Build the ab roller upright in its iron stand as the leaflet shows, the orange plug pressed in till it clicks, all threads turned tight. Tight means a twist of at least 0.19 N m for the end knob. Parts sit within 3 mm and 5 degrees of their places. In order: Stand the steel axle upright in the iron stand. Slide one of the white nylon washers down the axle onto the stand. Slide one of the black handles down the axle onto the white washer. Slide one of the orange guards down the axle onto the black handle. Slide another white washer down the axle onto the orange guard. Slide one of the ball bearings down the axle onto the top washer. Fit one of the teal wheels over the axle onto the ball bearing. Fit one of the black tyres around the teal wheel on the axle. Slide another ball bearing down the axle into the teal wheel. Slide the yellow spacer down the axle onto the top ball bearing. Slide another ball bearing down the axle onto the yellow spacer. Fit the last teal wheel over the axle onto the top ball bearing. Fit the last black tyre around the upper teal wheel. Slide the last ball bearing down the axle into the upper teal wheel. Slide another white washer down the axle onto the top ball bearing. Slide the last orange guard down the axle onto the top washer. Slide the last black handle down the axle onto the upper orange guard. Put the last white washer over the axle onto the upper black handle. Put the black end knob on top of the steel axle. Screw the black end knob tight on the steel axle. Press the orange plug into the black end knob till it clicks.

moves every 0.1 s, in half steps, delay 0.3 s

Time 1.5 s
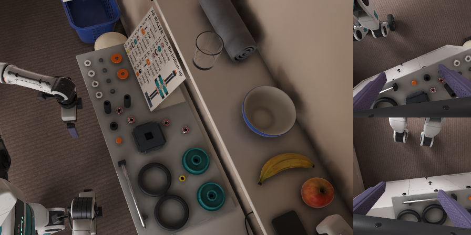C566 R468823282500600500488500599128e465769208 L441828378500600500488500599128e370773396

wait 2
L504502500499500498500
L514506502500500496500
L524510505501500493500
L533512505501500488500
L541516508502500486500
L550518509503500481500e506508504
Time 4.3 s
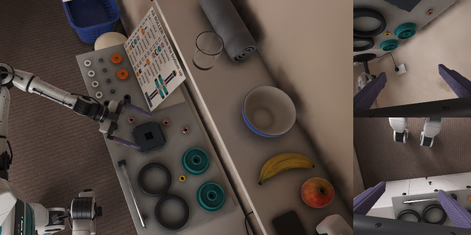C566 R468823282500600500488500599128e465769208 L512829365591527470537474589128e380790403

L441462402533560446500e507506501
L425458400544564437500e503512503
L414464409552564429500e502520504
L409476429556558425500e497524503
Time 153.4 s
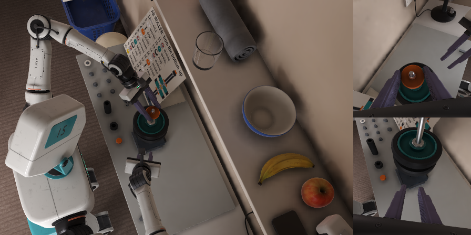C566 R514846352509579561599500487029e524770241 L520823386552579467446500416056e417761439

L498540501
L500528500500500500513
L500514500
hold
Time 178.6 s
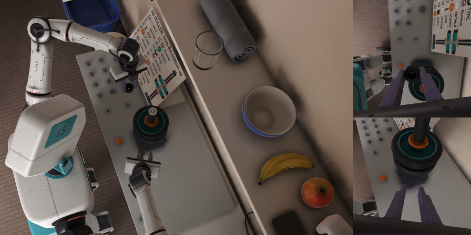C566 R514846352509579561599500487029e524770241 L494806408500600500579500561037e422749428

hold
hold
B499500499
B498500490
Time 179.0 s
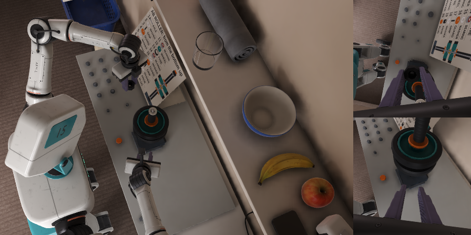C566 R514846352509579561599500487029e524770241 L494804408500600500571500570037e422747426

B495500474
R501500497 L501500497 B492500457
B490500445
L501498497 B489501439
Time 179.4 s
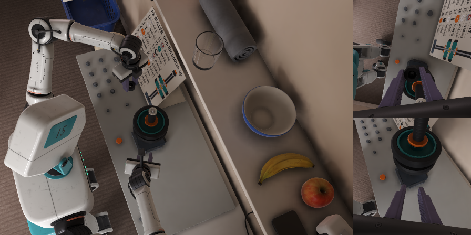C566 R514846349511579560599500483029e520770237 L497804406500600500574500567037e425747426

B489501441
B490501450
B493500464
B497500482
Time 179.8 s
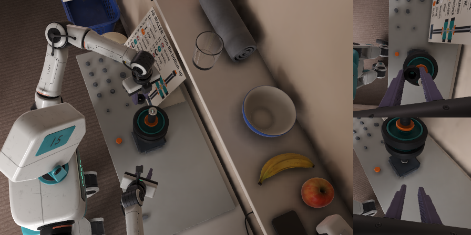C566 R514846330521579558594500466029e501770220 L507804390499600500585500553037e441747422

L501502502
R502502504 L500502504
hold
hold
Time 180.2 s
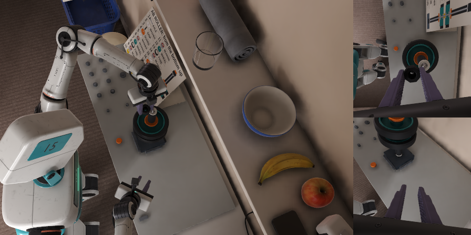C566 R513846323525579556591500460029e492770214 L510804383500600500588500547037e446747420

hold
hold
L511502504500498500500
L521506508500496500500
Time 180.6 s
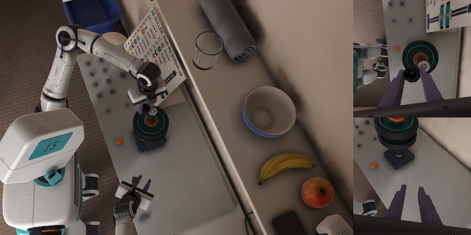C566 R513846324525579556592500460029e493770215 L510804384500600500588500547037e446747420

L530510513500494500500
L535510515500494500500
L526514510500494500500
L515516504
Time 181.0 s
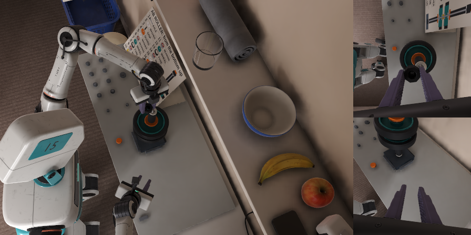C566 R513846324525579556592500460029e493770215 L514805385500600500587500550037e448748419

L505510502
hold
hold
hold
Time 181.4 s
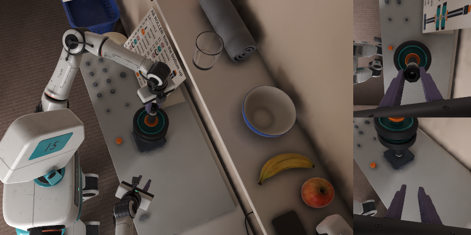C566 R513846324525579556592500460029e493770215 L518808387499600500585501552037e451748419

L500506500
L500512500
L501516502
L503514501
L500508500
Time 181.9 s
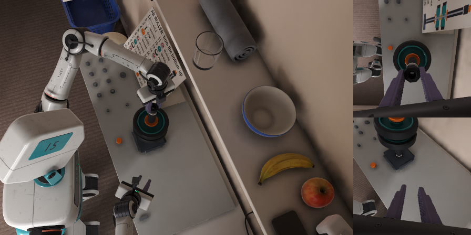C566 R513846324525579556592500460029e493770215 L518809387500600500585500552037e451748419

hold
hold
hold
L502502499500528500500e507512510
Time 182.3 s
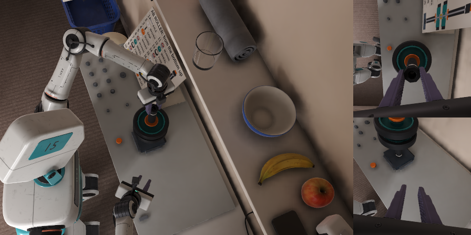C566 R513846324525579556592500460029e493770215 L518811387500600500585500552037e451749420

L500502500500560500500
L500502500500586500500
L500502500500602500500e512524517
L500502500500608500500
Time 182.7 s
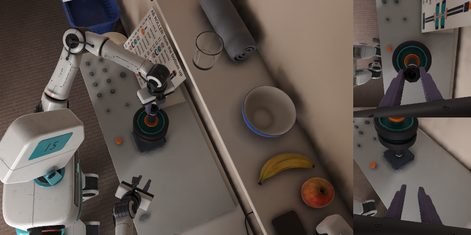C566 R513846324525579556592500460029e493770215 L518811387500600500592500539037e452751421

L500502500500610500500
L499502498500610500500e515524515
L499502498500610500500
L500502500500610500500
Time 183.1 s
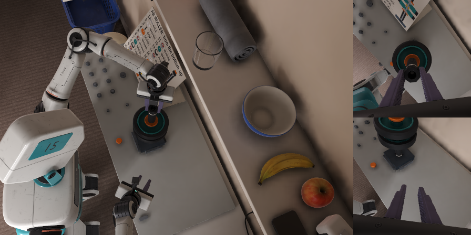C566 R513846324525579556592500460029e493770215 L518811387500600500589500455037e454755424

L500502500500610500500e513522510
L500502500500610500500
L500502500501610502500
L500502500501610502500e512518508
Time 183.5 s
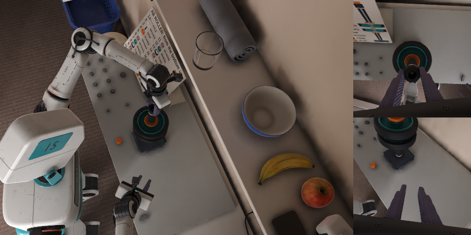C566 R513846324525579556592500460029e493770215 L518811387500600500536500407037e457760427

L498502501500610500500e504510505
L499502503500610500500
L500502500501610502500e502500499
L500502500501610502500
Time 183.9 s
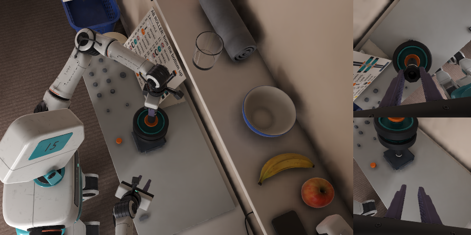C566 R513846324525579556592500460029e493770215 L518811387500600500455500411037e458763428

L500502500500610500500
L501502502500610500500e497496499
L501502502500610500500
L500502500500610500500e499498498
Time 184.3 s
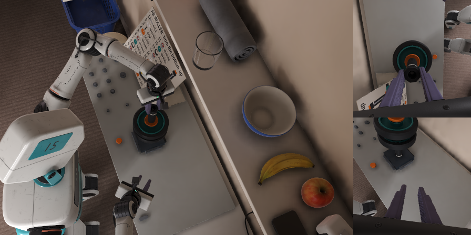C566 R513846324525579556592500460029e493770215 L518811387500600500401500484037e459764429

L500502500500610500500
L500502500500610500500e498496496
L501502502500610500500
L502502499500610500500e500498500
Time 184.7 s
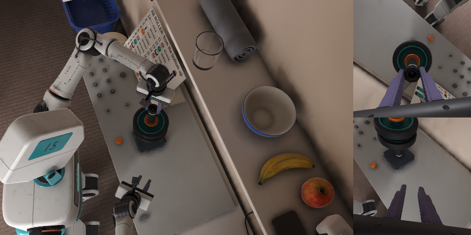C566 R513847324525579556592500460029e493770215 L518811387500600500416500554037e459764429

L502502499500606500500
L500502500500592500500
L500502500500572500500
L500502500500542500500
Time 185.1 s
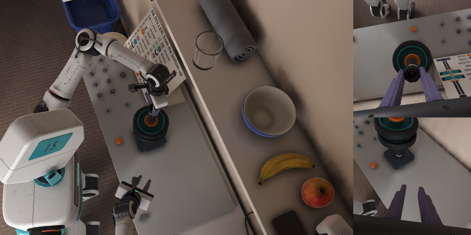C566 R513846324525579556592500460029e493770215 L518811387500600500493500600037e459763428

hold
hold
hold
L503502501500500500514
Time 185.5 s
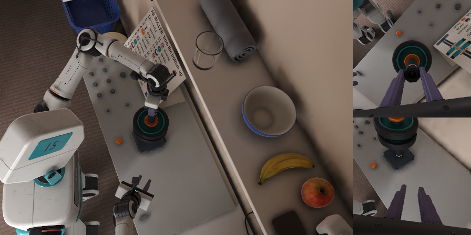C566 R513846324525579556592500460029e493770215 L518811387500600500528500596037e459764429

hold
L500502500
L500502500
hold
hold
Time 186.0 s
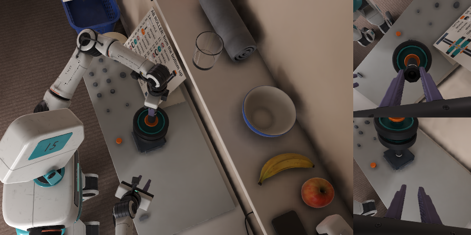C566 R513846324525579556592500460029e493770215 L518811387500600500528500596037e459764429

L500498500500484500500
L500498500500456500500
L500498500500428500500
L499500498500406500500
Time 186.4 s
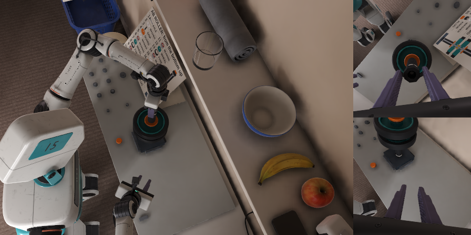C566 R513846324525579556592500460029e493770215 L518812387500600500527500596051e459764429

L499500498500396500500e490486493
L500500500500392500500
L500500500500390500500
L500498500502390499500e490482491
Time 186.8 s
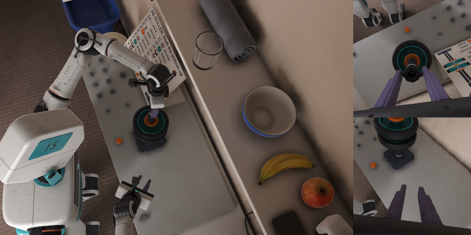C566 R513846324525579556592500460029e493770215 L518811387500600500468500595051e457761427

L500500500500392500500
L501500502499392498500
L500500500499392498500
L499500498500392500500
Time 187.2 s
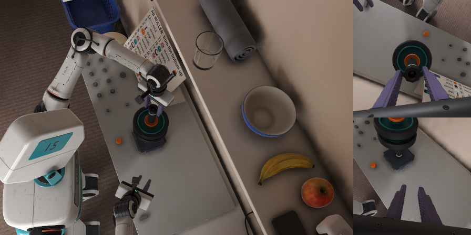C566 R513846324525579556592499460029e493770215 L518811387500600500409500541051e455757425

L500500500500390500500e498492495
L500500500500390500500e499498498
L501500502500392500500e500500500
L500498500500392500500e499498498
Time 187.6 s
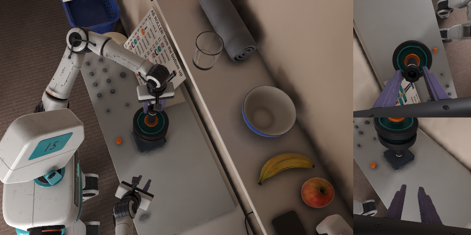C566 R513846324525579556592500460029e493770215 L518811387500600500413500451051e453752422

L500500500500392500500e501502502
L500500500500392500500e501502502
L500500500500390500500e500500500
L500500500500390500500e501502502
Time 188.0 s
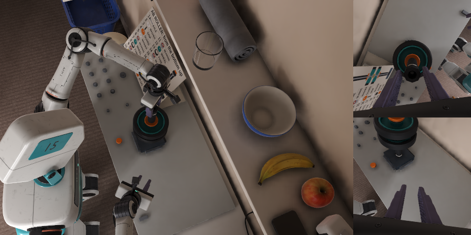C566 R513846324525579556592500460029e493770215 L518811387500600500468500405051e453752422

L500500500502392499500e499498498
L500502500500392500500e499498498
L500500500500392500500e499498498
L500500500500390500500e501502502
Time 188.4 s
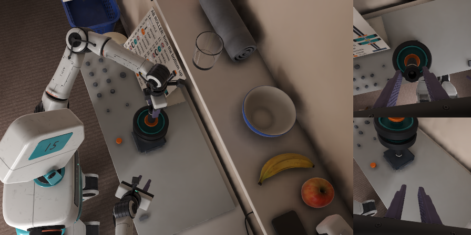C566 R513846324525579556592500460029e493770215 L518811387500600500548500412051e453752422

L500500500500390500500e501502502
L500500500500392500500e500500500
L500500500500402500500
L500500500500418500500e494486487
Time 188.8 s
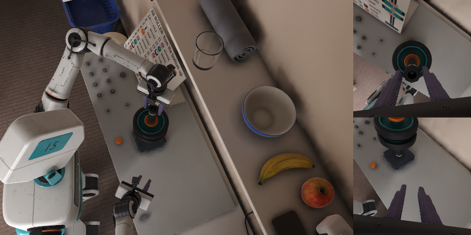C566 R513846324525579556592500460029e493770215 L518811387500600500597500476051e452752422

L500500500500444500500
L500500500500474500500
hold
hold
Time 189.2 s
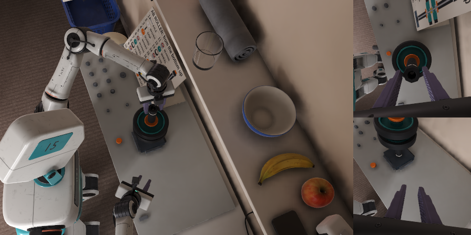C566 R513846324525579556592500460029e493770215 L518811387500600500590500543051e451750421

L500500500500502500473
hold
hold
hold
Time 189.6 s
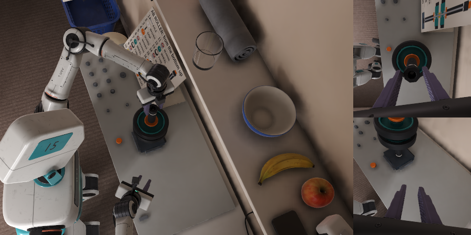C566 R513846324525579556592500460029e493770215 L518811387500600500587500548051e451750420

hold
hold
hold
hold
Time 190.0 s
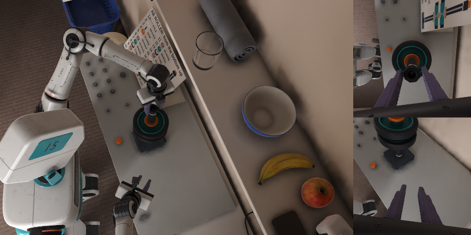C566 R513846324525579556592500460029e493770215 L518811387500600500588500548037e451750420

L500500500500514500500
L500500500500542500500
L500500500500572500500e513518514
L500500500500594500500
L500500500500604500500
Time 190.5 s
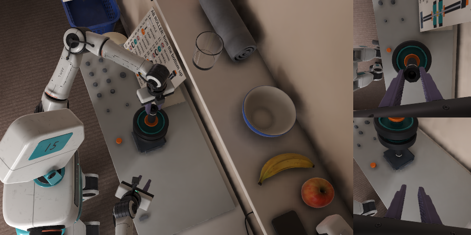C566 R513846324525579556592500460029e493770215 L518811387500600500594500535037e451751421

L500500500500608500500e515522513
L500500500500608500500
L500500500500608500500e514522511
L500500500500610500500
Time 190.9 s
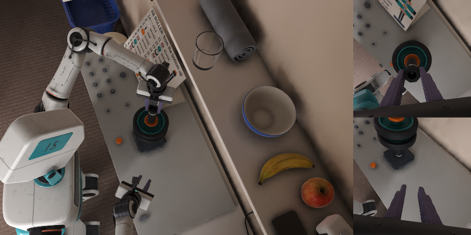C566 R513846324525579556592500460029e493770215 L518811387500600500592500461037e454755425

L500500500500610500500e513520510
L500500500500608500500
L500500500500608500500e512518508
L500500500500610500500
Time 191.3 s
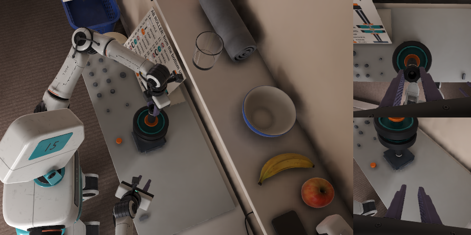C566 R513846324525579556592500460029e493770215 L518811387500600500533500406037e457760427

L500500500500610500500
L500500500500608500500
L500500500500608500500e499500498
L500500500500610500500
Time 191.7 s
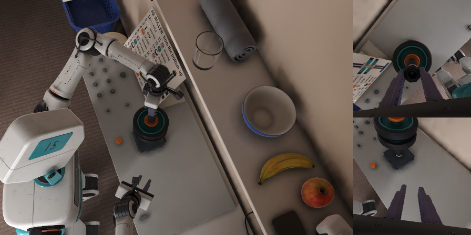C566 R513846324525579556592500460029e493770215 L518811387500600500452500412037e459763428

L500500500500610500500
L500500500500608500500e496494500
L500500500500608500500
L500500500500610500500e497496499
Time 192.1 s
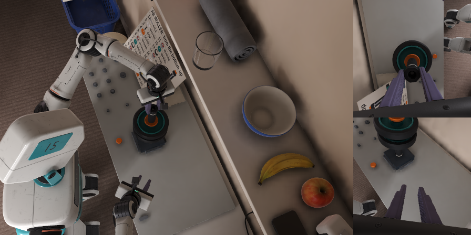C566 R513846324525579556592500460029e493770215 L518811387500600500401500486037e459764429

L500500500500610500500
L500500500500608500500e500502500
L500500500500608500500e498498501
L500500500500610500500
